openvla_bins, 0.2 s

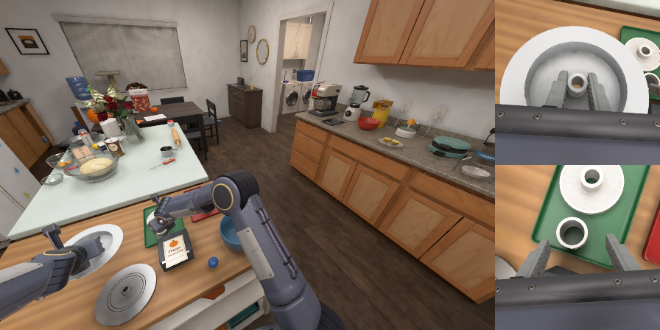R -368 264 750, -43 51 75, 62 -44 65, 74. L -518 269 556, -45 19 87, 81 -32 49, 25. Base. Camera 729, 0 -83 -56

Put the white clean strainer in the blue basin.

124 130 125 128 127 127 173 128 128 128 128 128 128 1 128 128 128
